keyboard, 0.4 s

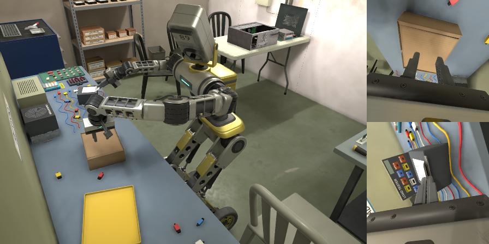R -495 728 1462, -85 51 -15, 50 86 9, 0. L -332 677 892, -14 93 33, -92 0 -40, 36. Base. Camera 815, 1 56 83, 100 -1 0

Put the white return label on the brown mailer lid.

R> r21 x1
